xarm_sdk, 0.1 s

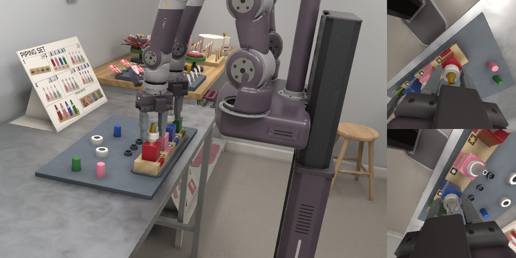R 315 -40 133, 0 -1 -100, 75 67 0, 46. L 316 129 132, -1 0 -100, 75 67 -1, 46. Base. Camera -22 1276 596, 18 -92 -35, -97 -22 10
right.set_servo_cartesian([314.7, -39.8, 132.7, -179.8, 0.2, 131.7])
right.set_gripper_position(418)
left.set_servo_cartesian([316.4, 129.0, 131.8, -179.5, -0.4, 131.8])
left.set_gripper_position(413)
base.move(0.0, 0.0, 0.0)

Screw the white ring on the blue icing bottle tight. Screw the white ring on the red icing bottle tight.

right.set_servo_cartesian([314.7, -39.9, 132.8, -179.7, 0.2, 147.7])
right.set_gripper_position(283)
left.set_servo_cartesian([316.6, 128.8, 132.1, -179.8, -0.1, 147.8])
left.set_gripper_position(286)
